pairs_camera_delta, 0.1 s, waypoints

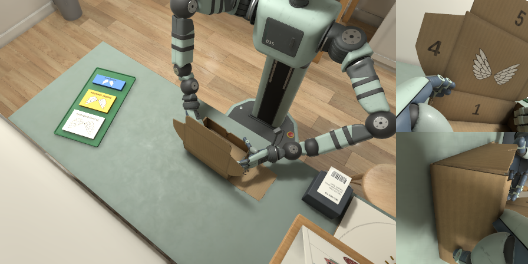R -36 20 1128, -47 79 39, 75 59 -29, 4, tips 8 43 101, 17 59 105, 3 59 103, -10 60 101. L 141 73 1049, -82 -29 50, 54 -67 51, 81, tips 20 24 96, 18 -104 95, 5 -104 96, -5 -107 91. Base. Camera 1878, -3 -48 -88

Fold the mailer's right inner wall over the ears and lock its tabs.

R: position x=-1 y=+8 z=+16 rotation rx=+0.2 ry=-1.6 rz=-1.2 grip=-3 thumb thumb_x=+10 thumb_y=+26 thumb_z=-17 index index_x=+1 index_y=-10 index_z=-2 middle middle_x=+0 middle_y=-5 middle_z=-2 ring ring_x=+0 ring_y=+2 ring_z=+1 | L: position x=-1 y=+7 z=+10 rotation rx=+1.0 ry=+0.5 rz=-0.2 thumb thumb_x=-7 thumb_y=+1 thumb_z=-1 middle middle_x=-2 middle_y=+0 middle_z=+0 ring ring_x=-6 ring_y=+2 ring_z=+2 | base forward=+0 left=+0 turn_left=+0.0
